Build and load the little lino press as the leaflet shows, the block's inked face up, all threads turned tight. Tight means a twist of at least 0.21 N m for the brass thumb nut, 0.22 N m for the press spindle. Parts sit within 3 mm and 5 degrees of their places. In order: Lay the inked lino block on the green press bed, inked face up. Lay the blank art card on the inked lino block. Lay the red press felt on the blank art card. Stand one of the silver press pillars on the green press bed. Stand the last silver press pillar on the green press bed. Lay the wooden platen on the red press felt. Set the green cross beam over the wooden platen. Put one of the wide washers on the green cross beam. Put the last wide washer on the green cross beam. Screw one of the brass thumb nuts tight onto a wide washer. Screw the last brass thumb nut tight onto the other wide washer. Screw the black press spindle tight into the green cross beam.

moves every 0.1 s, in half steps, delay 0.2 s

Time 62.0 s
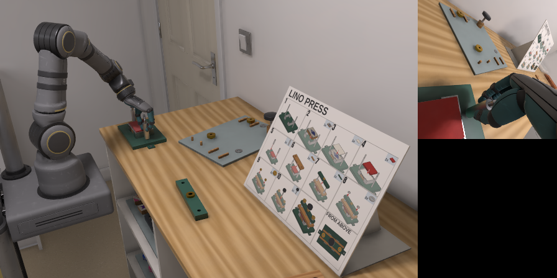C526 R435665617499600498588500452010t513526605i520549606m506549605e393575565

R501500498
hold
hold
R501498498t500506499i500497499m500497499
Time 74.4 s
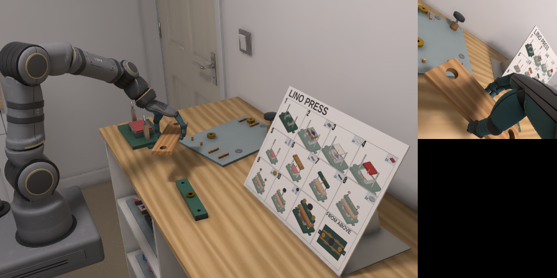C526 R458648572500600500599500486054t513507605i520574605m506574606e394574510

R425476651502462501500t500507499
R425476651502462501500e538530567
R425476651502462501500
R426476650502462501500t500506500i500497500
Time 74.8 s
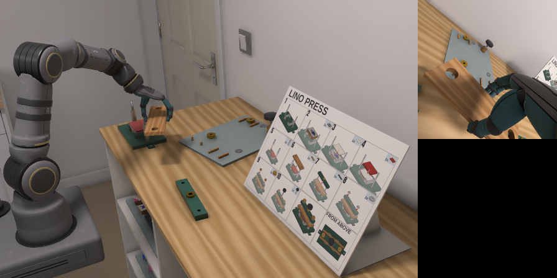C526 R446644597500600500600500507054t513507604i520574605m506574606e399577519

R425474651502462501500t499504500m500498499
R427478648503462499500t499503500i500498500m500499499
R435498636503466499500m500499500
R444520614503470499500t500503500
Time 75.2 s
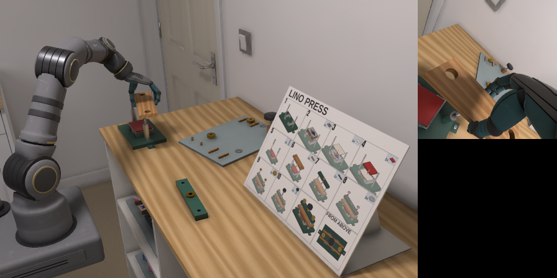C526 R434640621499600500596501528055t512507604i520574605m506574605e403585533

R462538578t501504500i500497500m500498500
R480544542500488500500t501505500
R492536516t501506500i500496500m500497500
R500524504
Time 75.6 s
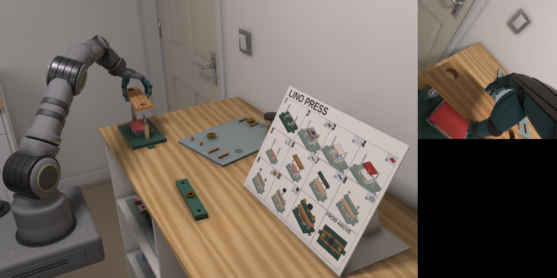C526 R426645636499600500592501540055t513506604i520574605m506574605e403594544

Rm500498500
Rt500505500i500498500
R501500498503500499500t500504500m500499500
hold
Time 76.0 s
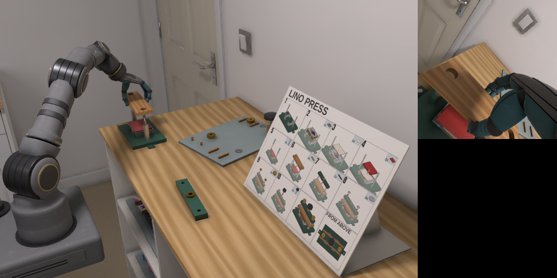C526 R426648637499600500591501541055t513507604i520574605m506574605e403595545

hold
R501498498500500500500
Ri499497500
hold
R502498497
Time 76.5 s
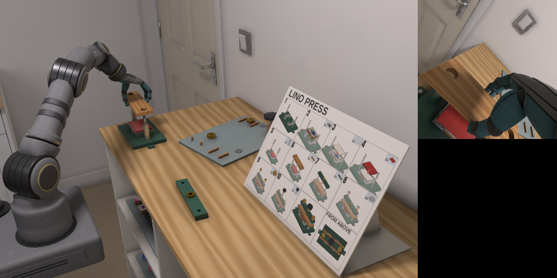C526 R426648637499600501591500541055t513506604i520574605m506574605e403595545

R502502489495500497500t501505500
R504510483490500496500
R502526485490500496500
R502540489
R502544494497500498500
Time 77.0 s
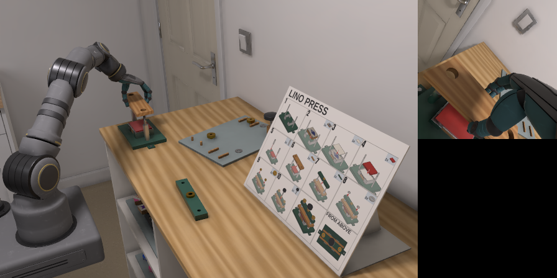C526 R426649636501600498591500541055t513507604i519574605m506574605e403595545

R500538496
R499526497
R501516498
hold
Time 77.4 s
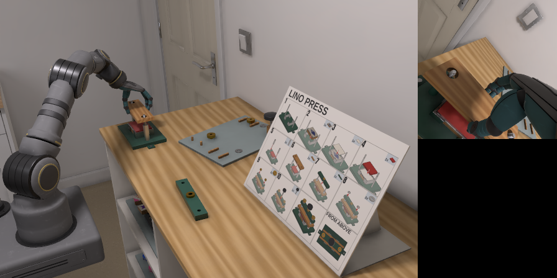C526 R426656635502600496591500541055t513507604i519574605m506574605e403596546

hold
hold
hold
hold
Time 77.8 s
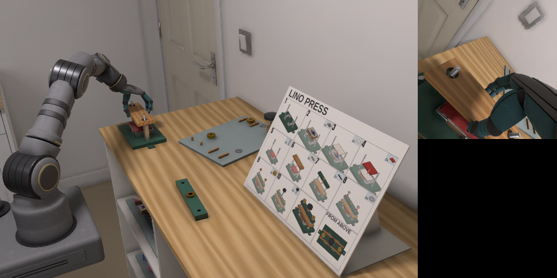C526 R426657635502600496591500541055t513507604i519574605m506574605e403596546

hold
Rt499505500i500497500
R502498497
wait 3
R501500498
